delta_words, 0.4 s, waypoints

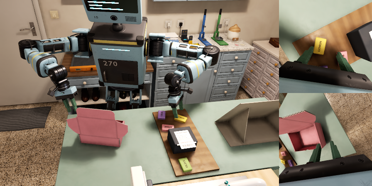R -351 723 868, 26 93 -25, -94 30 16, 30. L 243 784 930, 26 95 -16, -49 -1 -87, 76. Base. Camera 870, 1 57 82, 100 -2 0

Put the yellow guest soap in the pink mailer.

R down 1 tipaway 0 L right 16 down 2 away 7 tipaway 1 ccw 3 B500500500
